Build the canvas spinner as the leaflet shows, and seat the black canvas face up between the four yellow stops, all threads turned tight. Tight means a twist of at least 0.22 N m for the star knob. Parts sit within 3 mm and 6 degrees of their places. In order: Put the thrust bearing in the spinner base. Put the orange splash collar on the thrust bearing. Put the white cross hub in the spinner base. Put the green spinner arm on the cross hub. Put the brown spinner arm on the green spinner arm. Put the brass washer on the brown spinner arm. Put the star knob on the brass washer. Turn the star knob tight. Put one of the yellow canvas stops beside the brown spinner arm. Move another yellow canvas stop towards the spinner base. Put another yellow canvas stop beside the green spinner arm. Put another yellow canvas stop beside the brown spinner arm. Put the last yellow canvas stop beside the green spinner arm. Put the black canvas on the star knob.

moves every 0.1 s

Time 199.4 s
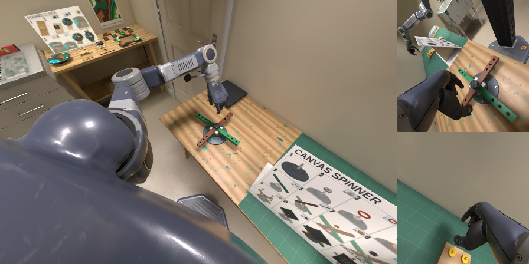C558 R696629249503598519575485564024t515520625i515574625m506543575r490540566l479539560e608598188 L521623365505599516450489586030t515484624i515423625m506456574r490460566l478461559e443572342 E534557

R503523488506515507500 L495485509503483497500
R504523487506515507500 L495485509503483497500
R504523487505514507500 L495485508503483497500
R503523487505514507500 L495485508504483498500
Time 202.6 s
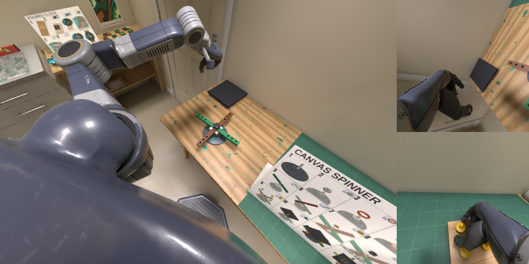C558 R700660238493592538598500518024t515520625i515574625m506543575r490540566l479539560e603607192 L512586390481591537412501453030t515484624i515423625m506456574r490460566l479461560e425550335 E534557

hold
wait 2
Rt500506500i500495500
hold
Rt500506500
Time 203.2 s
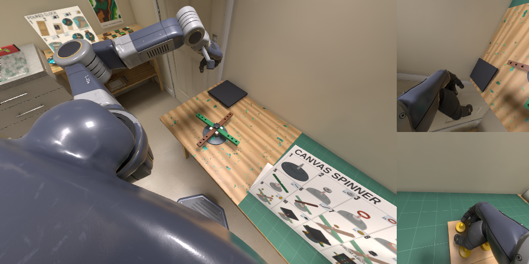C558 R700660238493592538598500518019t516523625i516570625m506543575r490540566l479539560e603607192 L512586390481591537412501453030t515484624i515423625m506456574r490460566l479461560e425550335 E534557

Rt499505500i499495500
Rt499505500
Rt499505500i500495500
R499500500t499506500i500494500
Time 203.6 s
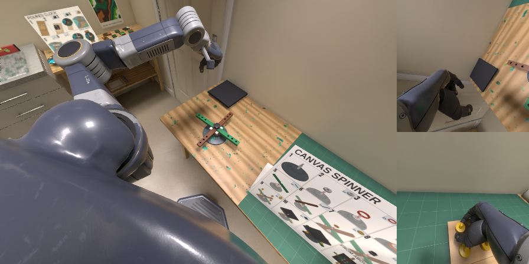C558 R700660238493592538598500518013t516527625i515566626m506543575r490540566l479539560e603607192 L512586390481591537412501453030t515484624i515423625m506456574r490460566l479461560e425550335 E534557

Rt499502499i500498499
Rt500509497i501491497m500500498r500500498l500500499
Rt501517495i502485495m500500497r500500497l501500497
Rt501516495i502487496m500500497r500500497
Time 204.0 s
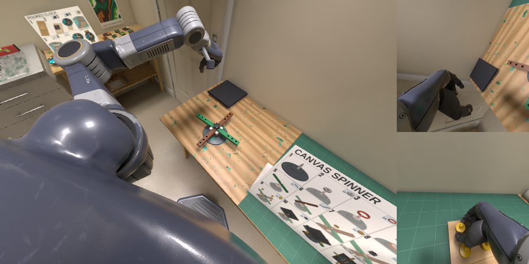C558 R700660238493592538598500518010t516528624i515564625m506543573r490540565l479539559e603607192 L512586390481591537412501453030t515484624i515423625m506456574r490460566l479461560e425550335 E534557

Rt501513496i502489497m500500497r500500497l501501497
R499495500t500510497i501491498m500500497r500500497l501500497
R500487500t500509498i501492498m500500497r500500497
R500476499m500500497r500500497l500500498
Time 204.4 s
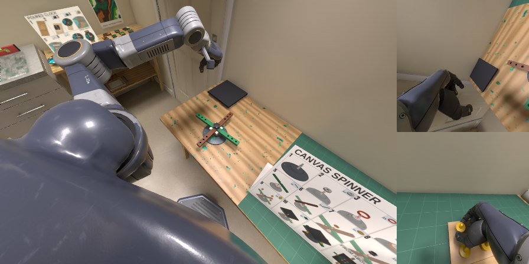C558 R700658238493592538598500518010t515529624i515565625m506544569r490540561l479539555e603606192 L512586390481591537412501453030t515484624i515423625m506456574r490460566l479461560e425550335 E534557

R499465499m500500497r500500497l500500498
R498456500t501509498m500500497l500500498e504490488
R497451500
R493450504500499500500t501511497i502489497m500500497r500501498l500501498
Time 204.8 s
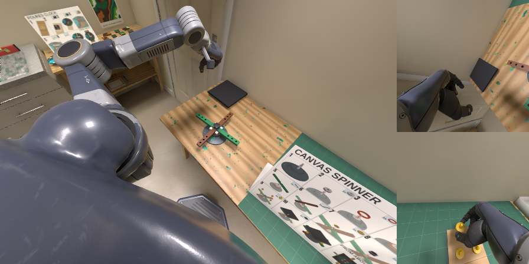C558 R700640238493592538598500518010t515529624i515565625m507544566r490540558l479539553e604603187 L512586390481591537412501453030t515484624i515423625m506456574r490460566l479461560e425550335 E534557

R486453512501498500500t501513496i502487496
R476462520501497500500t501515496i502485496m500501498
R467475527500496500500t502517495i503484495r499502499l500501499e496503496 L499500500
R462487531500496501500t502518494i503482494m500501499e493507499 Le501497500
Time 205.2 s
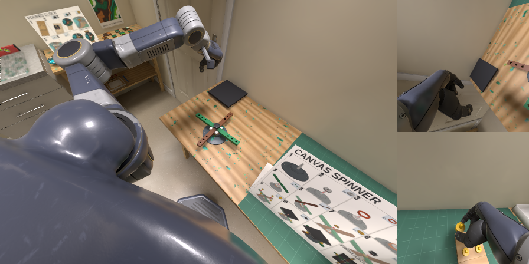C558 R690624247492592538598499522010t516529624i515565625m507544563r490541557l479541551e603602184 L512586390481591537412501453030t515484624i515423625m506456574r490460566l479461560e425550335 E534557

R460493533500496501500t502519494i503481493l500501500e492510503
R460496533500496500500r500502500l500501500e492511505
R460498533500496500500e493511507
R460497534500496501500e495510509
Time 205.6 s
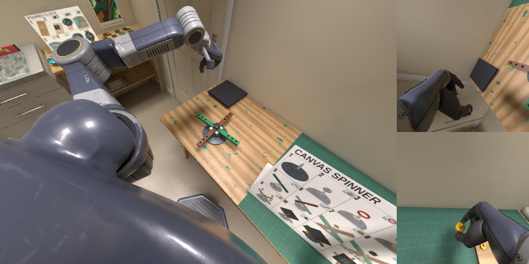C558 R673622261490592537596499527010t516529624i515564625m507545563r490543556l478542551e600607186 L512586390481591537412501453030t515484624i515423625m506456574r490460566l479461560e425549335 E534557

R460497534500496501500e497508510
R460497533500496500500e498507510
R460497533500495500500e499506512
R460497533500495500500e500505514
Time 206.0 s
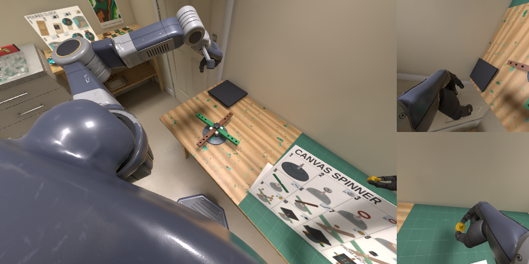C558 R655621277488592536594500533010t516529624i515564625m507545563r490544556l478542551e598611191 L512586390481591537412501453030t515484624i515423625m506456574r490460566l479461560e425549335 E534557

R460497533501496500500e502503515
R460497533501496501500t501513496i502487496r500500499
R460497533500496501500t501515496i502485496
R460497533500496500500t501513496i502487496
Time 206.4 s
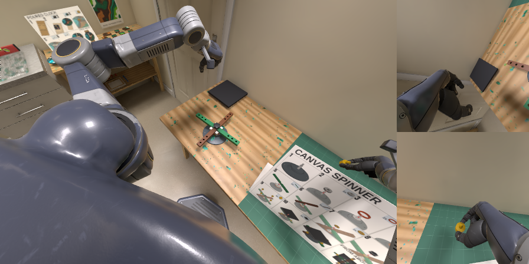C558 R637619292485592536592500538010t516529624i515564625m507545563r490543556l478542551e599612198 L512586390481591537412501453030t515484624i515423625m506456574r490460566l479461560e425549335 E534557

R460497533500496500500t501511497i502489497e508497522
R460497533500496500500t501509498i502490497e509495524
R461497533500496500500e508495528
R461497532500496500500t500509498i501492498e507495530
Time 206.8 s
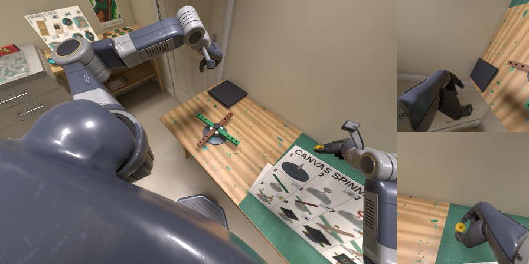C558 R620618307483592534590500544011t516529624i516564625m507545563r490543556l478542551e603611209 L512586390481591537412501453030t515484624i515423625m506456574r490460566l479461560e425549335 E534557

R460497533501496500500e506494532
R460497533501496500500e504493534
R461497532500496500500t501509498e502491536
R461496532500496500500e500490538
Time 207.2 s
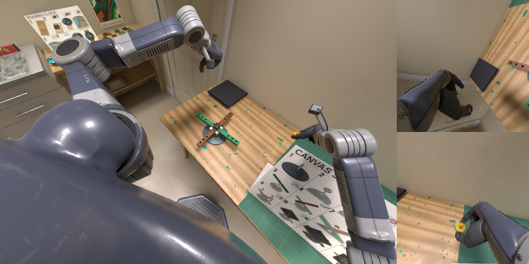C558 R602617322481592534587500549011t516529624i515565625m507545563r490543556l478542551e605608224 L512586390481591537412501453030t515484624i515423625m506456574r490460566l479461560e425549335 E534557

R460497533500496501500t501510497i501490497e497490539
R460497533501496500500t501509498i501491498e494489539
R461496532501496500500e492488538
R461496532500496500500e489487538
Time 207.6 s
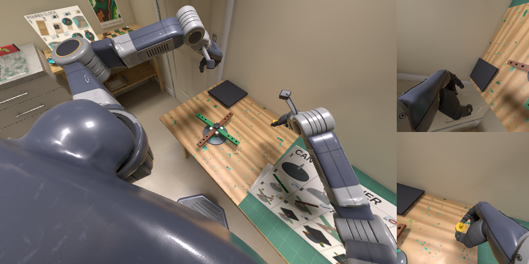C558 R584616337479592532584500555011t516529624i515565625m507545563r490543556l478542551e602603241 L512586390481591537412501453030t515484624i515423625m506456574r490460566l479461560e425549334 E534557

R461497532500496500500e486487538
R461497532501496500500e483486536
R461497532501496500500t501510498i502490497e480486535
R461496532501497500500t501512497i502488496e478485534
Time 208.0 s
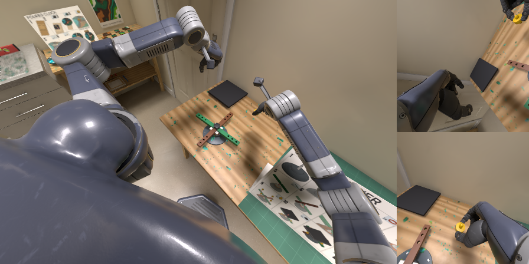C558 R567615352477592531580500560011t516529624i515565625m507545563r490543556l478542551e595597257 L512586390481591537412501453030t515484624i515423625m506456574r490460566l479461560e425549334 E534557

R461497532501497501500t501514496i502486496e475484533
R463502531501496500500t501516495i502485495e473486529
R466510528501496500500t501518494i503483494e472491523
R472521522501497500500t501519494i503481494e475497516
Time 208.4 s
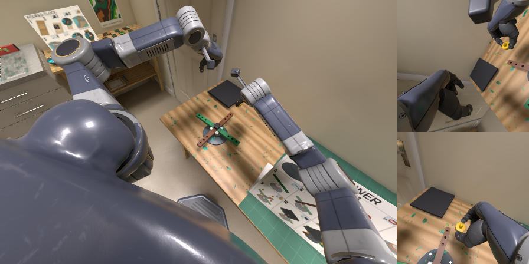C558 R550617367475592529577500564010t516529624i515564625m507545563r490543556l478542551e584591270 L512587390481591537412501453030t515484624i515423625m506456574r490460566l479461560e425549334 E534557

R481533515
R490540508501499500500
R497543502i503481493
R501539498
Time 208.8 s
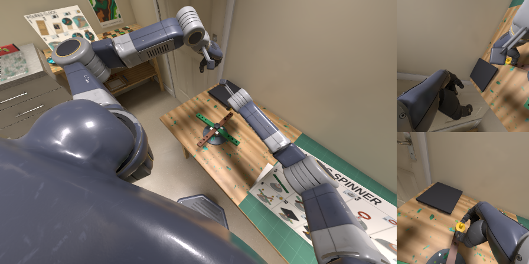C558 R544634372475592529576500565010t516529624i515564625m507545563r490543556l478542551e577595271 L512587389481591537412501453030t515484624i515423625m506456574r490460566l479461560e425549334 E534557

R502532497t501516495i503484494
R501521498t501514496i503486496
R500509498500500500500t500508498i501492498
hold
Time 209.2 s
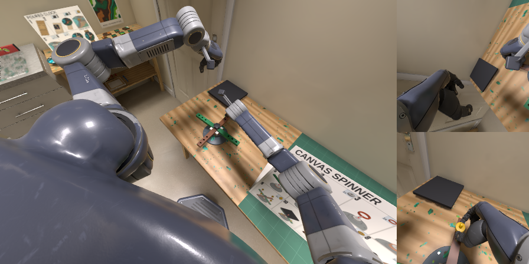C558 R544643372475592529576500565011t516529624i516565625m507545563r490543556l478542551e575599269 L512587389481591537412501453030t515484624i515423625m506456574r490460566l479461560e425549334 E534557

hold
hold
hold
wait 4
R501498498e502497502
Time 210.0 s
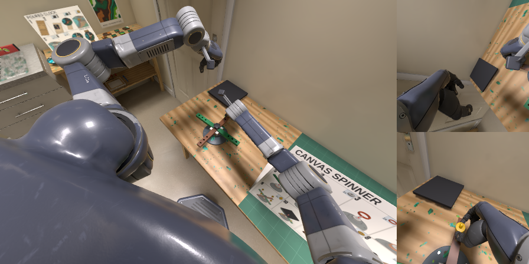C558 R544643372475592529576500565011t516529624i515565625m507545563r490543556l478542551e575599269 L512587390481591537412501453030t515484624i515423625m506456574r490460566l479461560e425549334 E534557

hold
hold
R501499499
hold
hold
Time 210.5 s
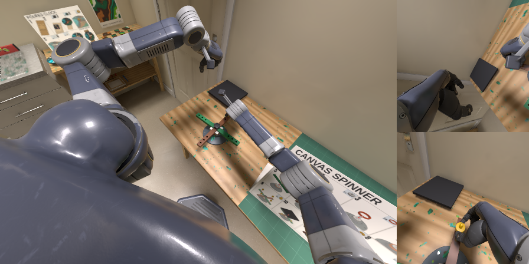C558 R545643372475592529576500565011t516529624i515565625m507545563r490543556l478542551e576598269 L512586390481591537412501453030t515484624i515423625m506456574r490460566l479461560e425549334 E534557

R501499500
R501499501
R500500501
R500502499
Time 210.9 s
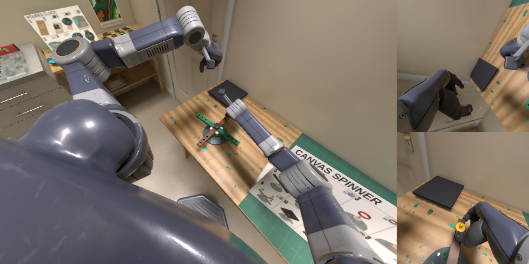C558 R545643372475592529576500565011t516529624i515565625m507545563r490543556l478542551e575597270 L512586390481591537412501453030t515484624i515423625m506456574r490460566l479461560e425549334 E534557

R500503498
R501503498
R500503499
R500503499
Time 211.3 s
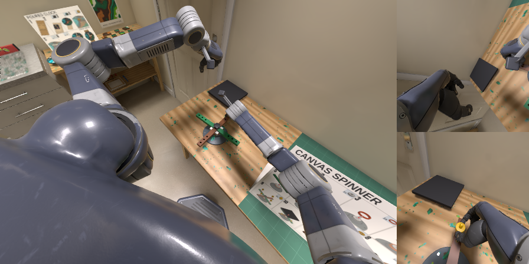C558 R545645372475592529576500565011t516529624i515565625m507545563r490543556l478542551e575598269 L512586390481591537412501453030t515484624i515423625m506456574r490460566l479461560e425549334 E534557

hold
R500501498
hold
Rt500509498i502490497
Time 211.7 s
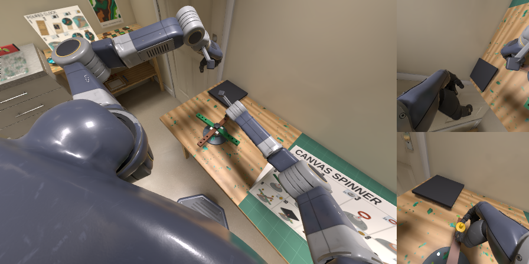C558 R545645372475592530576500565011t516529624i515565625m507545563r490543556l478542551e575598269 L512586390481591537412501453030t515484624i515423625m506456574r490460566l479461560e425549334 E534557

Rt500511497i502488496
Rt500513496i502486496
Rt500516495i502485495
Rt501518495i503483495
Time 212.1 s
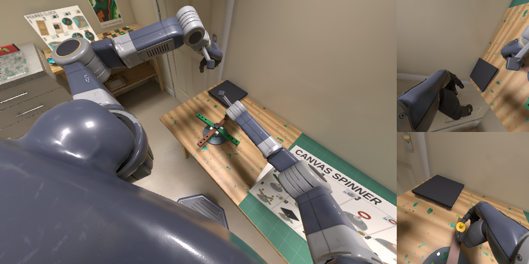C558 R545645372475592530576500565010t516529624i515564625m507545563r490543556l478542551e575598269 L512586390481591537412501453030t515484624i515423625m506456574r490460566l479461560e425549334 E534557

Rt501519494i503481493
R500505498499500499500
R500509498
R500509498499500499500i503481494
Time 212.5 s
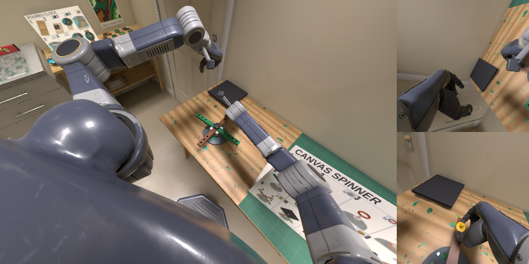C558 R545646373476592529576499565010t517530624i515564625m507545563r490543556l478542551e574598270 L512586390481591538412501453030t515484624i515423625m506456574r490460566l479461560e425549335 E534557

R501508498
hold
hold
hold
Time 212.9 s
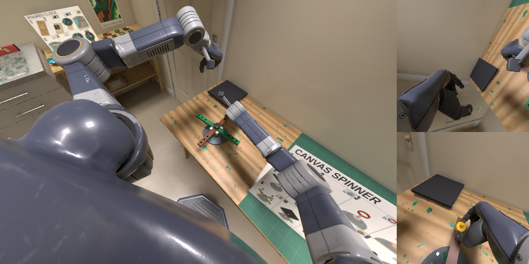C558 R545646373476593529576499565010t517530624i515564625m507545563r490543556l478542551e574598270 L512586390481591537412501453030t515484624i515423625m506456574r490460566l479461560e425549335 E534557

R500507498
hold
hold
R499505499497500497500
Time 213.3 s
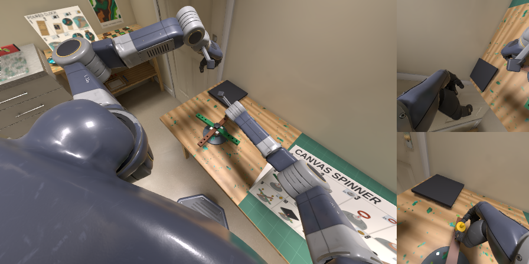C558 R545646373476593529576499565010t517530624i515565625m507545563r490543556l478542551e574598270 L512586390481591537412501453030t515484624i515423625m506456574r490460566l479461560e425549335 E534557

R498502499495500493500t498518495
R498501499494500492500
R499500499495501493500
R499500498
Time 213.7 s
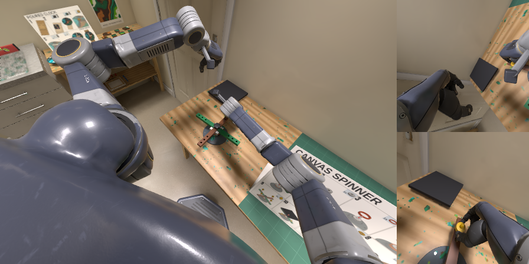C558 R545646373485596523576496565010t516530624i515564625m507545563r490543556l478542551e570595274 L512586390481591537412501453030t515484624i515423625m506456574r490460566l479461560e425549335 E534557

hold
hold
hold
hold
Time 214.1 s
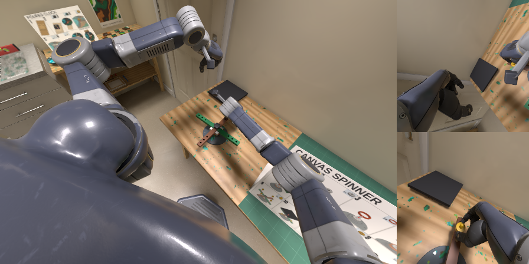C558 R544646372486597522576496565010t514529624i515564625m507545563r490543556l478542551e570594274 L512586390481591537412501453030t515484624i515423625m506456574r490460566l479461560e425549334 E534557

Rt501516495i503483494
Rt502510497i502489497
Rt502508498i502491498
hold
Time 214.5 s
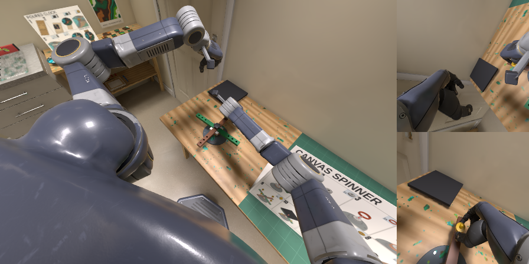C558 R544646372486597522576496565011t515529624i516564625m507545563r490543556l478542551e569595274 L512586389481591537412501453030t515484624i515423625m506456574r490460566l479461560e425549334 E534557

Ri501491498
R501498499
R501494499502499501500
R501491498503500503500
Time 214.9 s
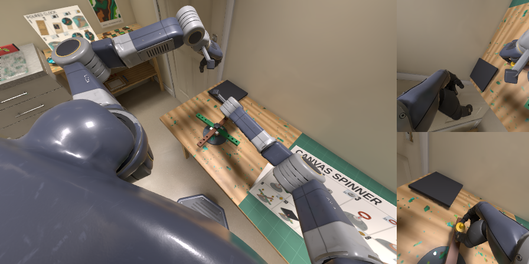C558 R545644372485596523575496565011t515529624i515565625m507545563r490543556l478542551e570595273 L512586389481591537412501453030t515484624i515423625m506456574r490460566l479461560e425549334 E534557

R501494498502500503500
R501499498
R500502498
R500503499
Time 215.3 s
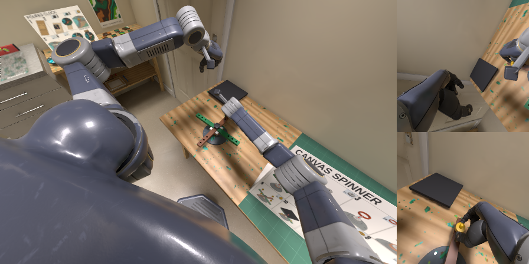C558 R545644372483595524576497565011t515529624i515565625m507545563r490543556l478542551e572595272 L512586390481591537412501453030t515484624i515423625m506456574r490460566l479461560e425549334 E534557

R500503499
R500502498
R500501498
hold
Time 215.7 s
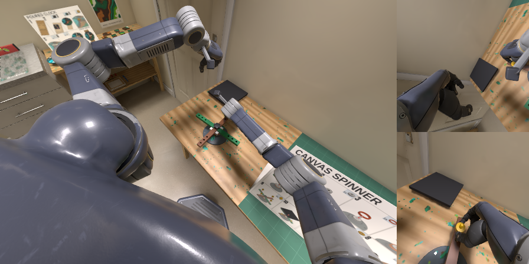C558 R545646372483595524576497565011t515529624i515565625m507545563r490543556l478542551e571596272 L512586389481591537412501453030t515484624i515423625m506456574r490460566l479461560e425549334 E534557

hold
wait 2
R501503498501500501500
R501507498502500502500
R501505498
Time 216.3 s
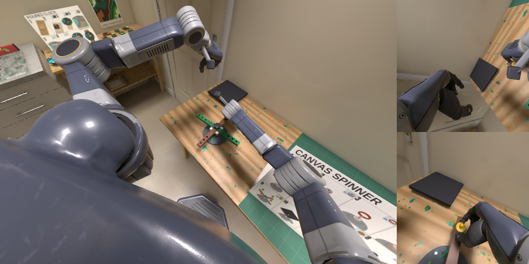C558 R545647372482595526576497565011t515529624i515565625m507545563r490543556l478542551e572597271 L512586389481591537412501453030t515484624i515423625m506456574r490460566l479461560e425549334 E534557

hold
hold
hold
Rt502509498
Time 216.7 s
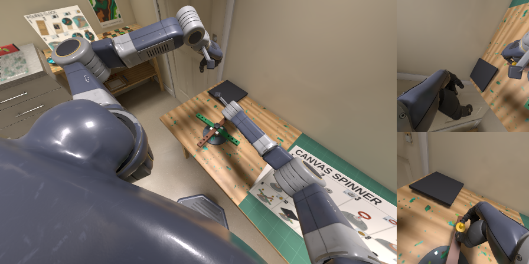C558 R545648372481595526576497565011t515529624i515565625m507545563r490543556l478542551e572597271 L512586390481591537412501453030t515484624i515423625m506456574r490460566l479461560e425549334 E534557

hold
hold
Rt500504499i500496499
Rt499500500i500501500
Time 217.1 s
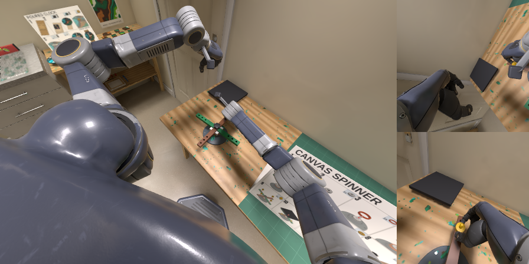C558 R545648372481595526576497565011t516528625i515565625m507545563r490543556l478542551e572597271 L512586390481591537412501453030t515484624i515423625m506456574r490460566l479461560e425549334 E534557

Rt499499500i500502500
Rt499497500i500503500
Rt500496500i500503500
Rt500492500i500507500m500499503r500499502l500499501
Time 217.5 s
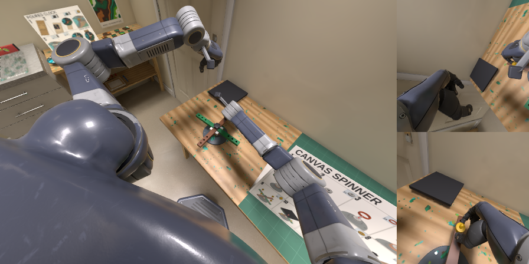C558 R545648372481595526576497565016t515525625i515568625m507545563r490543556l478542551e572597271 L512586390481591537412501453030t515484624i515423625m506456574r490460566l479461560e425549334 E534557

Rt500494500m500499507r500496504l501497503
Rm500498507r500499505l500499504
Rm500499507r500499503l500499503
Rm500500505r500501505l501499505
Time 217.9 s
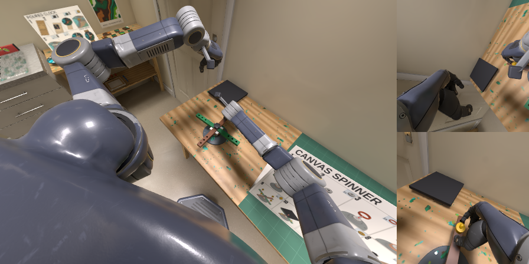C558 R545648372481595526576497565024t515520625i515574626m507543570r490541560l478540555e572597271 L512586390481591537412501453030t515484624i515423625m506456574r490460566l479461560e425549334 E534557

hold
Rl501500504
R500494499m500500501r500500502l500500502e502495503
R500485499
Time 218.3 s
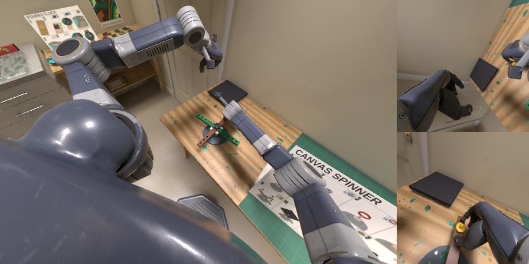C558 R545647372481595526576497565024t515520625i515574626m507543574r490541565l479539559e572596271 L512586389481591537412501453030t515484624i515423625m506456574r490460566l479461560e425549334 E534557

R501472498r500499501
R502459498r500499501
R508455492500501500500
R518459483500503500500e521492495
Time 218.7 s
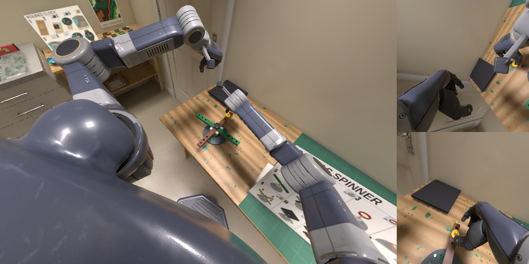C558 R546631371482595526576497565024t515519625i515574626m507543574r490540566l479539560e576593272 L512586389481591537412501453030t515484624i515423625m506456574r490460566l479461560e425549334 E534557

R528471474500504500500e528499487
R535483468500504501500e530507479
R538492465500505501500e529513473
R539496464500506500500e526514470
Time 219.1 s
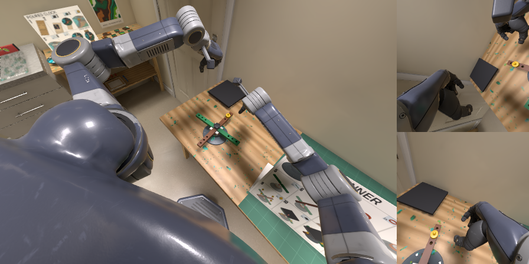C558 R560622358483594528580497559024t515519625i515574626m507543574r490540566l479539560e589595263 L512586389481591537412501453030t515484624i515423625m506456574r490460566l479461560e425549334 E534557

R539499464500505500500e523514468
R539499464500505501500e521513466
R540498464500506501500e519513466
R539498464500506500500e516512465
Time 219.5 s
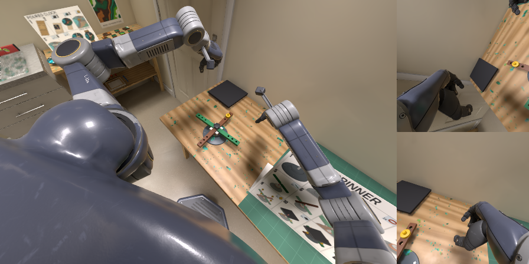C558 R578621343484594530585497552024t515519625i515574626m507543574r490540566l479539560e599602248 L512586390481591537412501453030t515484624i515423625m506456574r490460566l479461560e425549334 E534557

R539498464500505500500e514511464
R539497464500505500500e511510464
R539498464500505500500e508509464
R539498465500505501500e506508464
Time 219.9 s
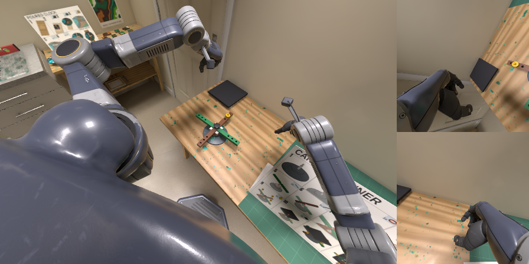C558 R595620328487594532589497545024t515519625i515574626m507543574r490540566l479539560e603606232 L512586390481591537412501453030t515484624i515423625m506456574r490460566l479461560e425549335 E534557

R538498465500506501500e504507465
R539497465500506500500e502506466
R538497465500505500500e499506467
R538497465500505500500e498505469
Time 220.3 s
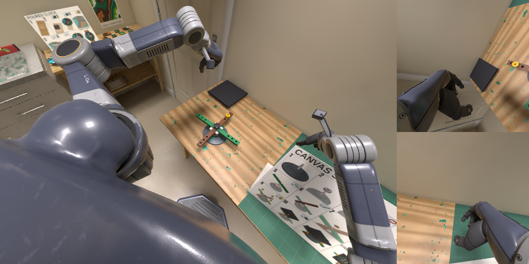C558 R612619312489594534593497538024t515519625i515574626m507543574r490540566l479539560e604610216 L512586390481591537412501453030t515484624i515423625m506456574r490460566l479461560e425549335 E534557

R539497465500506500500e497504470
R539497465501506501500e496503472
R538497465501505501500e495502474
R538498465500505500500e495501476
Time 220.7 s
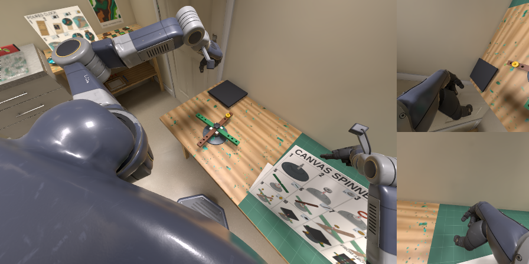C558 R630618297491593536595498530024t515519625i515574626m507543574r490540566l479539560e602611203 L512586390481591537412501453030t515484624i515423625m506456574r490460566l479461560e425549335 E534557

R539498464500506500500e496499478
R538497465500506500500e497498480
R538497465500505500500e498497483
R538497465501505500500e498496484
